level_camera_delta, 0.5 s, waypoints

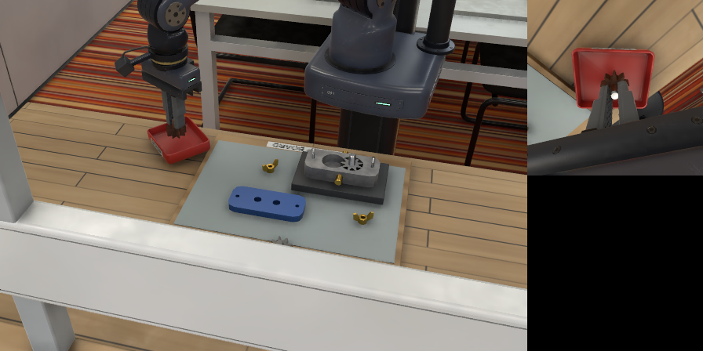R -166 642 978, 0 100 0, -75 0 66, 11. Camera 1544, 0 62 78, 100 0 0

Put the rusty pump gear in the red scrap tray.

R500513501500500500489
